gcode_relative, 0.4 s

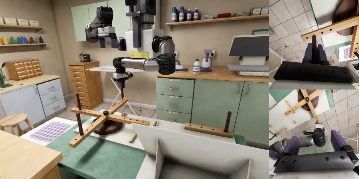R 508 99 497, 0 0 -100, 0 -100 0, 94. L 408 88 212, 0 0 -100, 97 -25 0, 16. Base. Camera 1084 787 520, -72 -61 -33, -64 77 -4

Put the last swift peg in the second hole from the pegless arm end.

T2 G91 G1 X1.5 Y-10.2 Z-10.8 A0.0 B0.0 C0.0 S0.0
